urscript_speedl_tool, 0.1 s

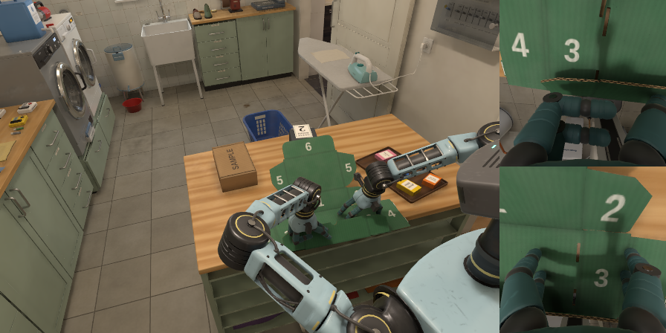R 326 847 777, -8 97 24, 96 1 28, 112, tips 19 -66 131, 19 66 131, -19 67 131, -19 -66 131. L 99 832 649, -5 100 -1, 96 5 28, 56, tips 10 94 113, 19 21 85, -19 21 85, -19 91 116. Base. Camera 1756, -5 62 79, 100 8 0

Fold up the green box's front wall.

speedl(in_tool([-0.003, 0.002, -0.002, 0.00, 0.00, 0.00]), a=5) # right
rq_move(0) # right
set_thumb([0.000, 0.000, 0.000]) # right
set_index([0.000, 0.000, 0.000]) # right
set_middle([0.000, 0.000, 0.000]) # right
set_ring([0.000, 0.000, 0.000]) # right
speedl(in_tool([-0.034, 0.001, -0.013, -0.08, -0.02, -0.09]), a=5) # left
rq_move(140) # left
set_thumb([0.016, -0.013, 0.009]) # left
set_index([0.000, 0.000, 0.000]) # left
set_middle([0.000, 0.000, 0.000]) # left
set_ring([0.000, 0.000, 0.000]) # left
set_base([0.000, 0.000, 0.00])
